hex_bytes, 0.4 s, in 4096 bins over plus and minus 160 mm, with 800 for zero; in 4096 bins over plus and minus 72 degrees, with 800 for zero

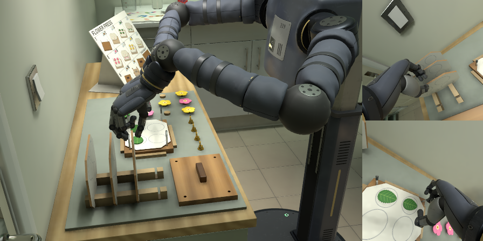R -173 555 1135, 0 100 0, -100 0 4, 29, tips 16 16 107, 16 77 108, 6 43 74, -10 41 66, -22 39 60. L -136 454 823, 0 100 0, 99 0 15, 15, tips 15 -32 125, 24 -61 125, 7 -62 126, -10 -40 66, -22 -39 60. Base. Camera 635, -1 46 89, 100 3 0

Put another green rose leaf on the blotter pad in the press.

36696C7668027F85CFB1F800800800800800800800800800800800800800800800800800800800800800D7D800800800800800800800800800800800800800800800800800800
